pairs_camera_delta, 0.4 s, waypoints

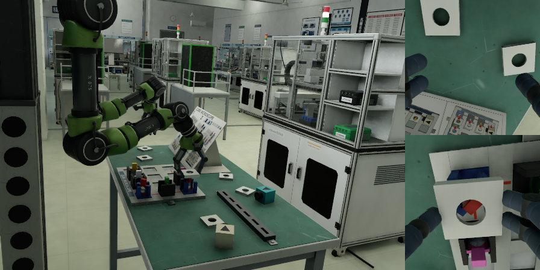R -49 135 1277, -8 97 24, -93 1 -37, 55, tips 0 -38 145, 12 35 147, -12 34 146. L -271 -28 1697, -7 97 24, -53 -24 82, 85, tips 0 51 146, 12 -51 146, -12 -51 147. Base. Camera 530, 7 -97 -24

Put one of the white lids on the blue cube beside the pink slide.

R: position x=-3 y=+9 z=+1 rotation rx=-0.4 ry=-1.0 rz=-0.4 grip=-15 thumb thumb_x=+0 thumb_y=+9 thumb_z=-1 index index_x=+0 index_y=-8 index_z=-1 middle middle_x=+0 middle_y=-8 middle_z=-1 | L: position x=+0 y=+0 z=+0 grip=-1 thumb thumb_x=+0 thumb_y=+0 thumb_z=+0 index index_x=+0 index_y=+1 index_z=+1 middle middle_x=+0 middle_y=+1 middle_z=+0 | base forward=+0 left=+0 turn_left=+0.0
